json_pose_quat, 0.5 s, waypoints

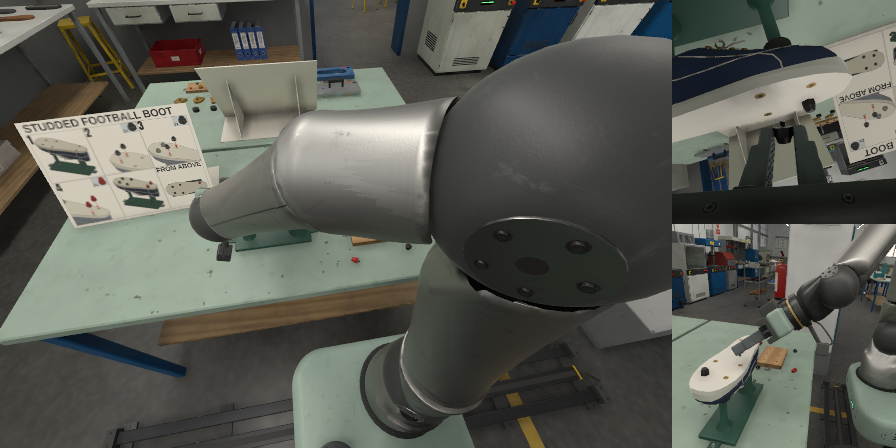R 438 296 215, 79 14 -60, -1 98 21, 17. Camera 6 138 632, 60 -10 -79, -16 -99 0
{"arm": {"position": [0.438, 0.296, 0.215], "rotation": [0.434, 0.041, 0.894, 0.099], "gripper": 0.017}}

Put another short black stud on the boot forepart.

{"arm": {"position": [0.448, 0.336, 0.206], "rotation": [0.568, -0.059, 0.820, 0.045], "gripper": 0.000}}
